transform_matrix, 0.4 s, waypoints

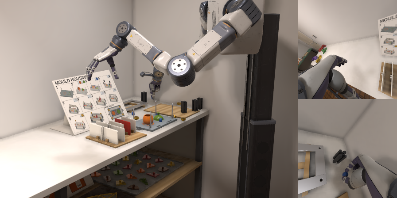R 285 -746 49, 0 -1 -100, 7 -100 1, 5, tips 15 32 124, 16 60 125, 7 44 68, -9 40 60, -21 40 54. L 623 37 341, 0 0 -100, -100 0 0, 96, tips 15 12 123, 21 -106 124, 4 -106 125, -13 -107 122, -28 -104 102. Base. Camera 662 1712 666, -14 -96 -25, -99 14 0
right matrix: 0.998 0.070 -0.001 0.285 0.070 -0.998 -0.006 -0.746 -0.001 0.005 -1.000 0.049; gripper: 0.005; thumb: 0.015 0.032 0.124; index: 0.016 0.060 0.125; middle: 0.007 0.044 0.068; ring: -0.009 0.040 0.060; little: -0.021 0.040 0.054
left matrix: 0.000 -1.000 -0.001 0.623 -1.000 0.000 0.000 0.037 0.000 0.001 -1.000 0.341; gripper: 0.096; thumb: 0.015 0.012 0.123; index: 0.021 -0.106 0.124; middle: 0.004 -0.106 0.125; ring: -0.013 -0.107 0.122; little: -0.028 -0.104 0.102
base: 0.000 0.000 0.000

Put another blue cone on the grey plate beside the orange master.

right matrix: 0.910 0.415 0.003 0.346 0.415 -0.910 -0.001 -0.676 0.002 0.002 -1.000 0.066; gripper: 0.000; thumb: 0.017 0.045 0.120; index: 0.018 0.048 0.121; middle: 0.007 0.044 0.065; ring: -0.010 0.041 0.057; little: -0.021 0.040 0.053
left matrix: 0.000 -1.000 -0.001 0.624 -1.000 0.000 0.000 0.037 0.000 0.001 -1.000 0.341
base: 0.000 0.000 0.001
